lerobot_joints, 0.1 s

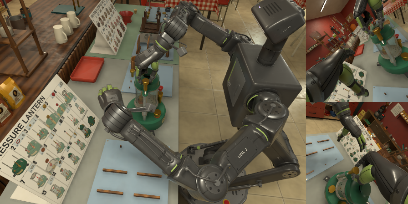R joints 113 12 -83 93 80 -81 59, 469 77 295, 2 -1 -100, 90 43 2, 12, tips 16 27 124, 15 64 125, 6 45 63, -10 43 55, -22 42 51. L joints 78 49 -54 79 115 -69 -41, 564 188 244, 13 -35 -93, -36 85 -38, 96, tips 15 24 116, 21 -118 117, 4 -118 118, -12 -119 114, -28 -114 95. Torso joints 336. Base. Camera 411 702 808, 3 -71 -71, -99 -9 5
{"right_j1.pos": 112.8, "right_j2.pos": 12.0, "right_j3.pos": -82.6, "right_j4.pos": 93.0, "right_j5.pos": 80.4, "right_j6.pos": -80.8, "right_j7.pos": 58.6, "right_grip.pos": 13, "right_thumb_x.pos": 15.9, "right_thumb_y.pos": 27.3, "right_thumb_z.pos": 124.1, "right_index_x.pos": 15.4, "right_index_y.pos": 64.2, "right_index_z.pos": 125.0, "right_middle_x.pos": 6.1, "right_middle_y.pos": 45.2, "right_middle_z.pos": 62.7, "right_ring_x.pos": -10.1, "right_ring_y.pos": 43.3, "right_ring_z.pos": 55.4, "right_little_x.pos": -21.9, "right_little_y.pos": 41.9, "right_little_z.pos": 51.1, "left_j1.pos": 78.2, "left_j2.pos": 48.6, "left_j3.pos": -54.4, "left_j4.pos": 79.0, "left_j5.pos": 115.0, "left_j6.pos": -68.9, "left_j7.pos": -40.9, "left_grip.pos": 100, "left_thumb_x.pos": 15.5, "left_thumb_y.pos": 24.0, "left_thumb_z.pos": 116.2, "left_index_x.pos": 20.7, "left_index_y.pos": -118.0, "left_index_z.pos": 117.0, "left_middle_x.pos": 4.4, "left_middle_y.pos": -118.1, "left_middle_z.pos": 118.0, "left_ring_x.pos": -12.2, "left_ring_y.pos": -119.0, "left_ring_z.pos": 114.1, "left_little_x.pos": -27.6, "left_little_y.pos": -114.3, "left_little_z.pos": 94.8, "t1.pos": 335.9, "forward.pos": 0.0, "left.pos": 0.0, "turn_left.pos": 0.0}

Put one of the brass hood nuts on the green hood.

{"right_j1.pos": 112.6, "right_j2.pos": 12.0, "right_j3.pos": -82.7, "right_j4.pos": 93.2, "right_j5.pos": 80.1, "right_j6.pos": -80.7, "right_j7.pos": 58.8, "right_grip.pos": 0, "right_thumb_x.pos": 17.2, "right_thumb_y.pos": 42.3, "right_thumb_z.pos": 120.1, "right_index_x.pos": 17.3, "right_index_y.pos": 51.3, "right_index_z.pos": 121.1, "right_middle_x.pos": 6.0, "right_middle_y.pos": 45.3, "right_middle_z.pos": 62.6, "right_ring_x.pos": -10.2, "right_ring_y.pos": 43.6, "right_ring_z.pos": 55.1, "right_little_x.pos": -21.4, "right_little_y.pos": 41.7, "right_little_z.pos": 51.3, "left_j1.pos": 78.1, "left_j2.pos": 48.6, "left_j3.pos": -54.4, "left_j4.pos": 79.0, "left_j5.pos": 115.0, "left_j6.pos": -68.9, "left_j7.pos": -40.9, "left_grip.pos": 100, "left_thumb_x.pos": 15.5, "left_thumb_y.pos": 24.2, "left_thumb_z.pos": 116.1, "left_index_x.pos": 20.6, "left_index_y.pos": -118.0, "left_index_z.pos": 116.4, "left_middle_x.pos": 4.4, "left_middle_y.pos": -118.3, "left_middle_z.pos": 118.0, "left_ring_x.pos": -12.2, "left_ring_y.pos": -119.2, "left_ring_z.pos": 114.1, "left_little_x.pos": -27.9, "left_little_y.pos": -115.7, "left_little_z.pos": 93.5, "t1.pos": 335.9, "forward.pos": 0.1, "left.pos": 0.0, "turn_left.pos": 0.0}
